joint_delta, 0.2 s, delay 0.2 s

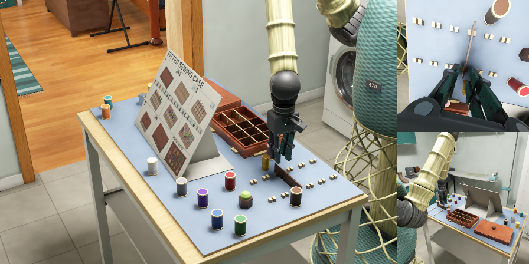R joints 141 5 31 118 -42 -36 -17, 602 -5 91, 0 -1 -100, 97 -24 0, 24. Torso joints 605. Base. Camera 1631 1027 1032, -49 -70 -51, -81 59 -3

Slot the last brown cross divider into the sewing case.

R483493523477494486465500 B500500500
